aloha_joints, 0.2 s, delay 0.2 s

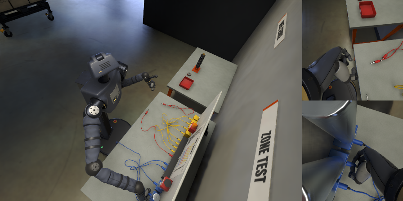R joints 64 63 -90 64 82 -47 128, 594 -520 53, 55 44 -71, -24 -73 -64, 3, tips 16 34 106, 18 58 109, 6 45 62, -10 43 56, -22 42 51. L joints -14 13 28 139 16 -103 86, 361 375 139, 45 -42 -79, -9 -90 43, 14, tips 17 -27 107, 17 -67 108, 6 -44 74, -10 -40 66, -21 -39 59. Torso joints 813. Base. Camera 482 -579 1311, -8 57 -82, 95 29 11
[-0.251, 0.230, 0.495, 2.418, 0.282, -1.796, 1.504, 0.14, 0.017, -0.027, 0.107, 0.017, -0.067, 0.108, 0.006, -0.044, 0.074, -0.010, -0.040, 0.066, -0.021, -0.039, 0.059, 1.112, 1.091, -1.564, 1.111, 1.433, -0.824, 2.232, 0.03, 0.016, 0.034, 0.106, 0.018, 0.058, 0.109, 0.006, 0.045, 0.062, -0.010, 0.043, 0.056, -0.022, 0.042, 0.051, 0.813, 0.000, 0.000, 0.000]

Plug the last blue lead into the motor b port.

[-0.245, 0.231, 0.488, 2.410, 0.277, -1.796, 1.506, 0.14, 0.017, -0.026, 0.106, 0.017, -0.067, 0.108, 0.006, -0.044, 0.074, -0.010, -0.040, 0.066, -0.021, -0.039, 0.059, 1.118, 1.062, -1.554, 1.065, 1.447, -0.826, 2.203, 0.00, 0.020, 0.053, 0.095, 0.022, 0.039, 0.096, 0.007, 0.044, 0.063, -0.011, 0.043, 0.055, -0.022, 0.042, 0.051, 0.813, 0.000, 0.000, 0.000]
